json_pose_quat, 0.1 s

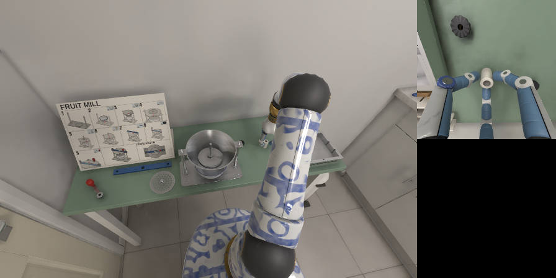R 516 -243 860, 0 1 -100, 51 86 1, 28, tips 0 -23 146, 19 11 147, -19 11 147. Base. Head -11 50. Camera 16 136 1548, 63 -12 -77, -19 -98 0
{"arm": {"position": [0.516, -0.243, 0.860], "rotation": [0.000, -0.263, -0.965, -0.006], "gripper": 0.028, "thumb": [0.000, -0.023, 0.146], "index": [0.019, 0.011, 0.147], "middle": [-0.019, 0.011, 0.147]}, "base": [0.000, 0.000, 0.000], "head": [-0.190, 0.873]}

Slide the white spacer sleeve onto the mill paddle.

{"arm": {"gripper": 0.018, "thumb": [0.000, -0.017, 0.146], "index": [0.014, 0.008, 0.147], "middle": [-0.014, 0.008, 0.147]}}
